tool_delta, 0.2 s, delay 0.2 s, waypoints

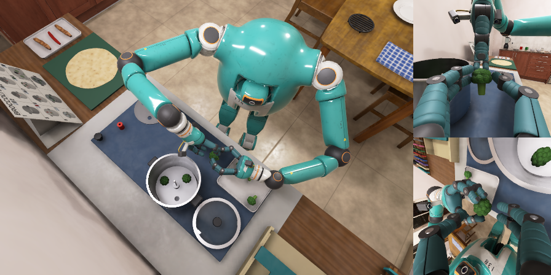R 43 797 285, 57 80 -21, -74 60 31, 54, tips 0 -37 145, 12 34 147, -12 35 147. L 71 820 276, -93 -4 37, 37 0 93, 33, tips 0 26 145, 12 -23 146, -12 -26 147. Base. Camera 1028, 4 92 40, 100 -4 0

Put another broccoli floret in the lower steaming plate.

R501500522500500500501t500501501i500500500m500500500 L500500499500500500485t500495499i500501500m500507498 B499500500
